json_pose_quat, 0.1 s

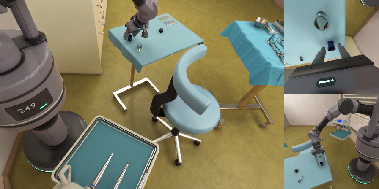R 46 600 93, -52 10 -85, -18 -98 -1, 50. Camera 653 9 665, -36 48 -80, 70 70 11
{"arm": {"position": [0.046, 0.600, 0.093], "rotation": [0.028, -0.957, 0.087, 0.274], "gripper": 0.050}}

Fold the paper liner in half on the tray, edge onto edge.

{"arm": {"position": [0.049, 0.599, 0.103]}}
